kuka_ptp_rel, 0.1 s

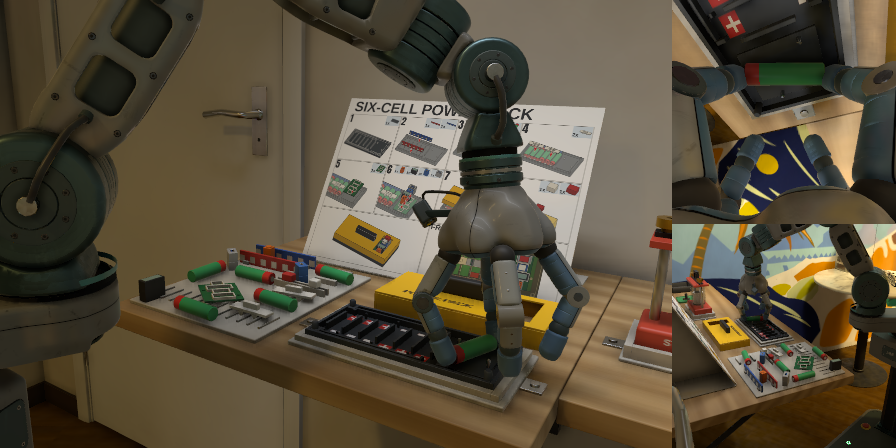R joints 44 17 25 97 20 53 7, 309 -521 842, -15 -15 -98, 11 -99 13, 79, tips 0 -55 157, 56 0 158, 0 43 156, -43 0 156. Torso joints 485. Base. Camera -248 -485 1095, 94 23 -24, 24 -97 2

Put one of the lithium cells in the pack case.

GRIP(83.2)
SET_thumb({thumb_x 0.0, thumb_y -4.0, thumb_z 0.0})
SET_index({index_x 5.0, index_y 0.0, index_z 0.0})
SET_middle({middle_x 0.0, middle_y 3.5, middle_z 0.6})
SET_ring({ring_x -3.5, ring_y 0.0, ring_z 0.6})
